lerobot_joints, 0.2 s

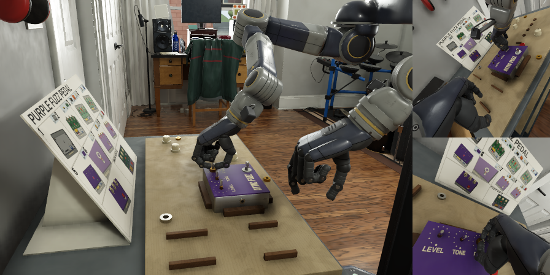R joints 9 97 -113 88 61 -74 108, 525 -23 59, -2 1 -100, 94 -34 -3, 0, tips 17 36 105, 19 57 106, 6 43 74, -10 40 66, -21 39 60. L joints 80 58 -75 128 62 -82 12, 397 226 131, 2 -1 -100, -91 42 -2, 28, tips 15 -17 124, 15 -76 125, 6 -43 74, -10 -40 66, -21 -39 59. Torso joints 485. Base. Camera 669 680 405, -17 -93 -34, -99 17 1
{"right_j1.pos": 9.0, "right_j2.pos": 96.9, "right_j3.pos": -113.3, "right_j4.pos": 88.2, "right_j5.pos": 61.5, "right_j6.pos": -74.5, "right_j7.pos": 108.3, "right_grip.pos": 0, "right_thumb_x.pos": 17.3, "right_thumb_y.pos": 35.6, "right_thumb_z.pos": 105.4, "right_index_x.pos": 18.6, "right_index_y.pos": 57.5, "right_index_z.pos": 106.3, "right_middle_x.pos": 5.8, "right_middle_y.pos": 43.0, "right_middle_z.pos": 73.9, "right_ring_x.pos": -9.9, "right_ring_y.pos": 40.4, "right_ring_z.pos": 66.0, "right_little_x.pos": -21.4, "right_little_y.pos": 39.1, "right_little_z.pos": 59.9, "left_j1.pos": 80.4, "left_j2.pos": 58.0, "left_j3.pos": -75.3, "left_j4.pos": 127.7, "left_j5.pos": 62.4, "left_j6.pos": -82.1, "left_j7.pos": 11.8, "left_grip.pos": 29, "left_thumb_x.pos": 14.9, "left_thumb_y.pos": -17.2, "left_thumb_z.pos": 124.2, "left_index_x.pos": 14.8, "left_index_y.pos": -76.2, "left_index_z.pos": 125.5, "left_middle_x.pos": 6.5, "left_middle_y.pos": -43.3, "left_middle_z.pos": 74.4, "left_ring_x.pos": -9.6, "left_ring_y.pos": -39.9, "left_ring_z.pos": 65.9, "left_little_x.pos": -21.2, "left_little_y.pos": -38.7, "left_little_z.pos": 59.2, "t1.pos": 484.9, "forward.pos": 0.0, "left.pos": 0.0, "turn_left.pos": 0.0}

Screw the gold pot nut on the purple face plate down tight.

{"right_j1.pos": 0.3, "right_j2.pos": 93.4, "right_j3.pos": -111.7, "right_j4.pos": 76.6, "right_j5.pos": 68.6, "right_j6.pos": -90.1, "right_j7.pos": 126.4, "right_grip.pos": 5, "right_thumb_x.pos": 19.1, "right_thumb_y.pos": 32.7, "right_thumb_z.pos": 108.3, "right_index_x.pos": 16.6, "right_index_y.pos": 63.0, "right_index_z.pos": 111.3, "right_middle_x.pos": 5.7, "right_middle_y.pos": 43.1, "right_middle_z.pos": 74.1, "right_ring_x.pos": -9.9, "right_ring_y.pos": 40.4, "right_ring_z.pos": 66.1, "right_little_x.pos": -21.4, "right_little_y.pos": 38.5, "right_little_z.pos": 59.3, "left_j1.pos": 80.2, "left_j2.pos": 58.0, "left_j3.pos": -75.3, "left_j4.pos": 127.6, "left_j5.pos": 62.4, "left_j6.pos": -82.1, "left_j7.pos": 11.8, "left_grip.pos": 29, "left_thumb_x.pos": 15.0, "left_thumb_y.pos": -17.8, "left_thumb_z.pos": 124.4, "left_index_x.pos": 14.8, "left_index_y.pos": -76.3, "left_index_z.pos": 125.5, "left_middle_x.pos": 6.5, "left_middle_y.pos": -43.3, "left_middle_z.pos": 74.6, "left_ring_x.pos": -9.7, "left_ring_y.pos": -39.8, "left_ring_z.pos": 65.8, "left_little_x.pos": -21.0, "left_little_y.pos": -38.7, "left_little_z.pos": 59.3, "t1.pos": 485.1, "forward.pos": -0.1, "left.pos": 0.0, "turn_left.pos": 0.0}
